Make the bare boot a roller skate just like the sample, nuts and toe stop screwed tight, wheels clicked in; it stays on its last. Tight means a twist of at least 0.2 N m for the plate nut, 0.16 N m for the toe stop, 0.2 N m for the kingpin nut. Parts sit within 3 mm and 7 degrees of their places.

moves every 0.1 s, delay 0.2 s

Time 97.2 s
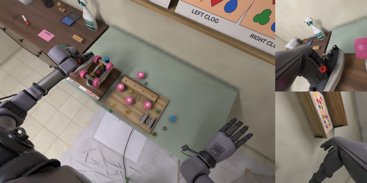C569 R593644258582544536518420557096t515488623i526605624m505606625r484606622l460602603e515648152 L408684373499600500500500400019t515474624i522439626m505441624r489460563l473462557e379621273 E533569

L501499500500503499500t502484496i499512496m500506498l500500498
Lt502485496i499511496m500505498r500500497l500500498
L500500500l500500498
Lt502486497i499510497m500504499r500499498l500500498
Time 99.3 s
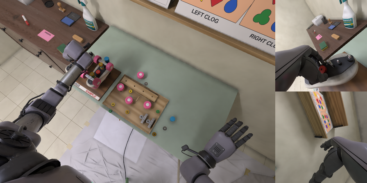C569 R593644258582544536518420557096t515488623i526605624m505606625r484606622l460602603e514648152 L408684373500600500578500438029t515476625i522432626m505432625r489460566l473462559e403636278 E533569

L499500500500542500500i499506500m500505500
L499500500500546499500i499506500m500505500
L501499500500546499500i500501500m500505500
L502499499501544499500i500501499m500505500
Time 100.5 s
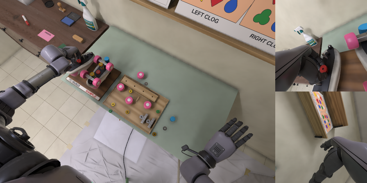C569 R593644258582544536518420557096t515488623i526605624m505606625r484606622l460602603e515648152 L408684373500600500487500401018t515474624i522440626m505444624r489460563l473462557e376617274 E533569

L501501499r500499497l500500498
hold
Lt502488497r500499497l500499498
Lt502487497i499510497m500504498l500499498
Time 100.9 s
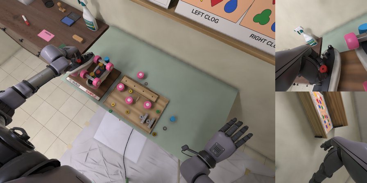C569 R593644259582544536518420557096t515488623i526605624m505606625r484606622l460602603e515648152 L408684373500600500487500401018t515474624i522440626m505443625r488459559l473462554e376617274 E533569

Lt502485496i499511496m500505498r500499498l500499498
L501500499t501490498i499507498m500503499
L501499499500499500500t500498500i500502500m500501500r500500501l500500501
L500499499500496500500t500501500i500499500m500499500
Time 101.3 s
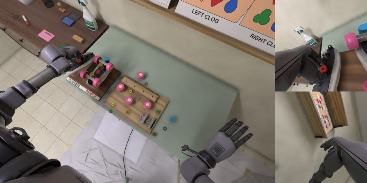C569 R593644258582544536518420557096t515488623i526605624m505606625r484606622l460602603e515648152 L408684373500600500487500401018t515474624i522440626m505444625r488458556l473461552e376617274 E533569

L500498499500491500500
L500498499499481500500t500501500i500499500m500499500
L500500500499463500500t500501500i500499500m500499500
L500502501500448500500t500504499i500497499m500497499
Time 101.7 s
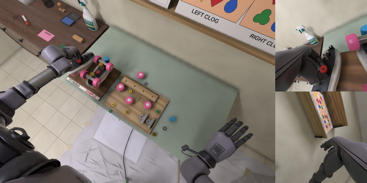C569 R593644258582544536518420557096t515488623i526605624m505606625r484606622l460602603e514648152 L408683372500600500498500400021t515476624i522438626m505442625r488458557l473461553e378619273 E533569

L500503500500442500500t500506500i501492499m500490499r500501503l500501502
L501503500500450501500m500487499r500501505l500501504
L501501500500470501500t501502500m500490500r500501506l500501505
Lt501499500m500497501r500501505
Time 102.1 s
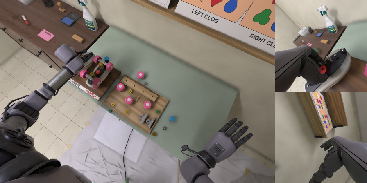C569 R594644258582544536518420557096t515488623i526605624m505606625r484606622l460602603e514648152 L408684373501600500567499426032t514480624i522432626m505435625r488459559l473462554e399635277 E533569

Lt500497500r500501504l500500502
Lt500496500m500502500l500500501
L501500501i500503500m500502500
Lt500495500i499506500m500505500
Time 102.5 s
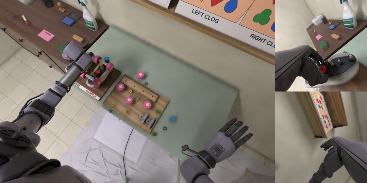C569 R593644258582544536518420557096t515488623i526605624m505606625r484606622l460602603e514648152 L408684372500600500578500438036t515480624i523429626m505429626r489460565l473462559e402636278 E533569

L500500501m500505500
Lt500496500i499506500m500505500
Lt500501500i499506500m500505500
Li499506500m500505500
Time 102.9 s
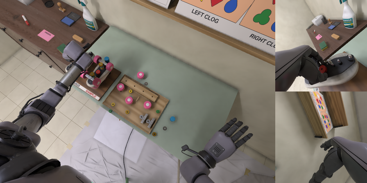C569 R594644258582544536518420557096t515488623i526605624m505606625r484606622l460602603e514648152 L408684373500600500578500438027t515475624i522434626m505434625r489460566l473463559e402636278 E533569

Li499507500m500505500
Li500502499m500505500
L501501499500505500500m500506500
L501501499499523501500t501493499i500505498m500502499
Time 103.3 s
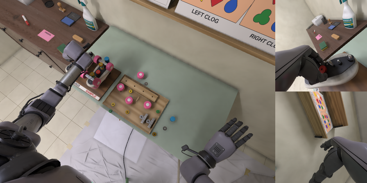C569 R593644259582544536518420557096t515488623i526605624m505606625r484606622l460602603e515648152 L408684373500600500578500438023t515477624i522440626m505439626r489460566l473463559e402636278 E533569

L501501500499539501500t501487498i499509498m500503498r500499498l500500498
L501501500500545500500t501482496i499512497m500505497r500500497
L501500500500547499500t501482495i499512496m500506496l500500497
L501500499500546499500t501482495i499513496m500508497r500500497
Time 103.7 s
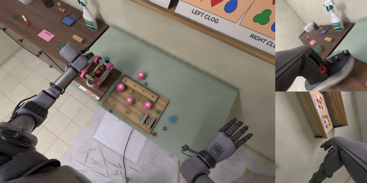C569 R593644258582544536518420557096t515488623i526605624m505606625r484606622l460602603e515648152 L408684373499600499547500412020t515475624i522440626m505441625r489460565l473462558e389630273 E533569

L501500499500540499500i499514496m500507497r500500497l500500498
L500499500500521499500l500500498
L500500500500507499500r500500497l500500498
Lt502485497i499512496m500505498l500499498
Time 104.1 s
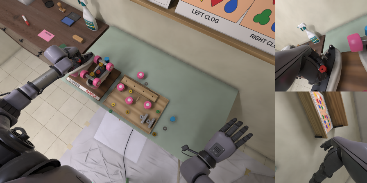C569 R593644258582544536518420557096t515488623i526605624m505606625r484606622l460602603e515648152 L408684373499600500488500401019t515474624i521441627m505442625r489460561l473462556e377618274 E533569

Lt502487497i499510496r500499497l500499498
Lt501491498i499507498m500503499r500500499l500500499
L500499499500499500500t500498500i500502500m500501500r500500501l500501501
L500498499500496500500t500500499i500499500m500499500
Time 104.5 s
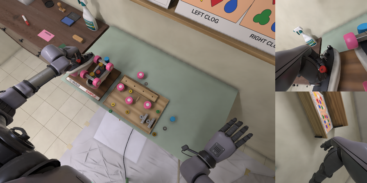C569 R593644258582544536518420557096t515488623i526605624m505606625r484606622l460602603e515648152 L408684373499600500486500401019t514475624i521441626m505442625r488459558l473462553e376617274 E533569

L500497500500491500500t500501500
L500497500499481500500i500499499m500499499
L500499501499463500500t500501500
L500502501500448500500t500503500i500496500m500496500
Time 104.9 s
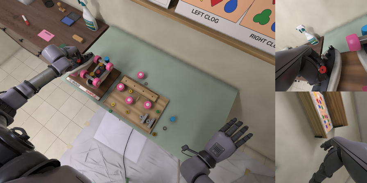C569 R593644258582544536518420557096t515488623i526605624m505606625r484606622l460602603e514648152 L408683373500600499501499400023t514477624i522439626m505440625r489460559l473463554e378619273 E533569

L500504500501442501500t501506500i501492500m500491500r500500503l500500502
L500503500500448501500t501504500i501490499m500490500r500500505l500500504
L501501500500471501500t501501500i501493499m500493500r500500505l500500504
Lt500498500i500497499m500498500l500500503
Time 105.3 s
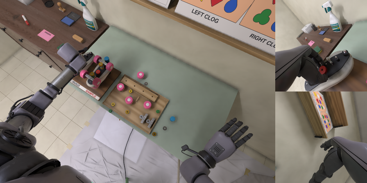C569 R594644258582544536518420557096t515488623i526605624m505606625r484606622l460602603e514648152 L408684373501600500572499431035t514482624i522432626m505432625r489460562l473463556e400635277 E533569

L499501499t500497500r500500502
Lt500497500
Lt500497500
L499500499
